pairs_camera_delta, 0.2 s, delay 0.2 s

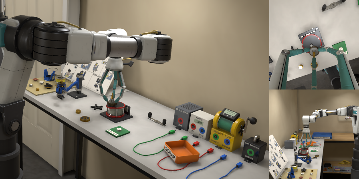R -105 43 1701, -9 94 33, -13 32 -94, 37, tips 0 -25 199, 21 12 199, -22 13 199. Base. Camera 715, 9 -94 -33

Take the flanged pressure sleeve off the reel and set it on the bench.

position x=+1 y=+1 z=+0 grip=-23 thumb thumb_x=+0 thumb_y=+11 thumb_z=+0 index index_x=-11 index_y=-6 index_z=-1 middle middle_x=+10 middle_y=-6 middle_z=+0 | base forward=+0 left=+0 turn_left=+0.0
